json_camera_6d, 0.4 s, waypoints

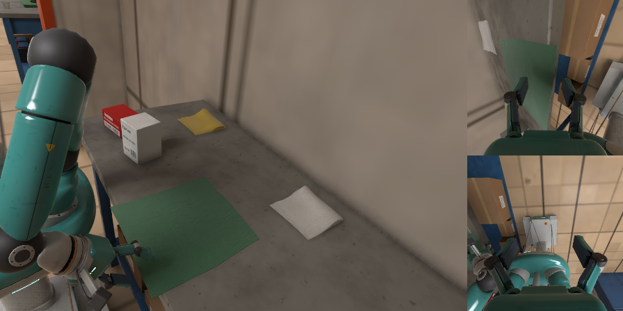R -369 228 197, -12 83 54, -81 23 -53, 96. L -200 229 604, 51 41 76, -65 76 2, 62. Camera 1453, 11 -84 -54
{"right": {"position": [-0.369, 0.228, 0.197], "rotation": [0.572, 0.499, -0.651, -0.812, 0.234, -0.535], "gripper": 0.096}, "left": {"position": [-0.200, 0.229, 0.604], "rotation": [0.571, 0.497, -0.653, -0.647, 0.762, 0.015], "gripper": 0.062}}

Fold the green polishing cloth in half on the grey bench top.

{"right": {"position": [-0.369, 0.228, 0.197], "rotation": [0.572, 0.499, -0.651, -0.812, 0.233, -0.535], "gripper": 0.096}, "left": {"position": [-0.182, 0.240, 0.628], "rotation": [0.572, 0.498, -0.652, -0.647, 0.762, 0.014], "gripper": 0.047}}
